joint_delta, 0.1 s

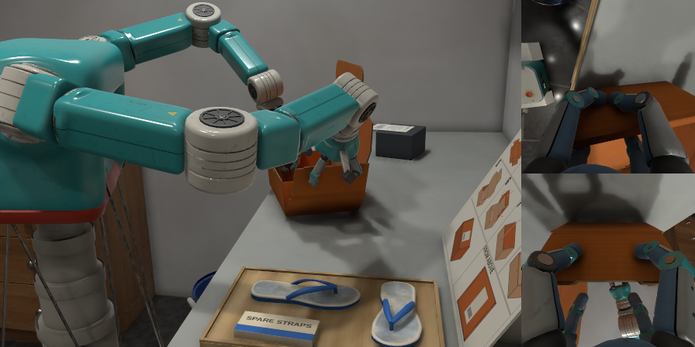R joints 72 46 -56 80 112 -66 -97, 552 -94 132, -2 70 -72, -72 49 49, 80, tips 0 -48 124, 47 0 123, 0 46 123, -47 0 123. L joints 101 54 -108 103 84 -54 -61, 518 207 42, 24 0 -97, 67 72 16, 9, tips 0 11 122, 12 0 122, 0 -12 123, -13 0 122. Torso joints 310. Base. Camera 310 -1129 447, 10 95 -30, 99 -12 -4

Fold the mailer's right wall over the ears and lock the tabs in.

R539461492489487504546499t500501500i499500501m500501500r500500500 L498496498496502498497491t500476483i468500474m500535471r533500473 B500500500
